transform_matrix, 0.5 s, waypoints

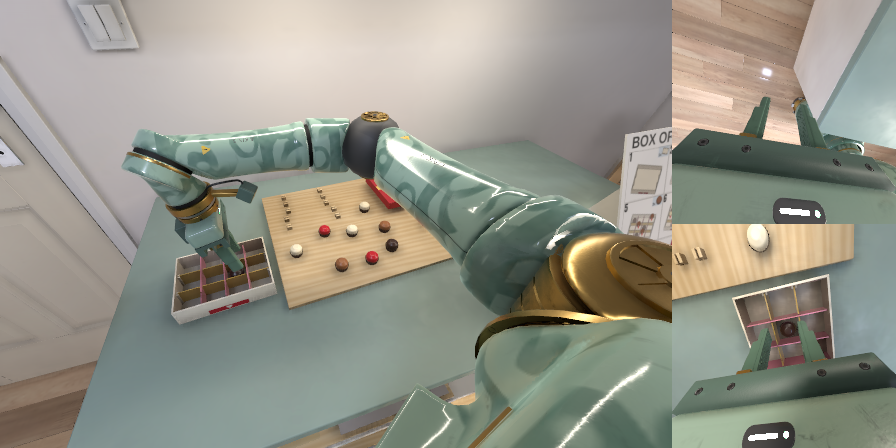R 558 -167 863, -8 -18 -98, -91 42 0, 38. L 551 227 896, 0 -1 -100, -45 -90 1, 38. Base. Head -46 42. Camera 188 -60 1240, 51 -54 -66, -72 -69 0
right matrix: -0.410 -0.908 -0.080 0.558 -0.891 0.418 -0.175 -0.167 0.193 -0.001 -0.981 0.863; gripper: 0.038
left matrix: 0.895 -0.445 -0.001 0.551 -0.445 -0.895 -0.007 0.227 0.002 0.007 -1.000 0.896; gripper: 0.038
base: 0.000 0.000 0.000
head: -0.810 0.727

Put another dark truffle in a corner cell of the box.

right matrix: -0.332 -0.942 -0.041 0.565 -0.935 0.334 -0.118 -0.285 0.125 -0.001 -0.992 0.880
left matrix: 0.900 -0.437 -0.003 0.550 -0.437 -0.900 -0.007 0.307 0.000 0.007 -1.000 0.889
base: 0.000 0.000 0.001
head: -0.808 0.727
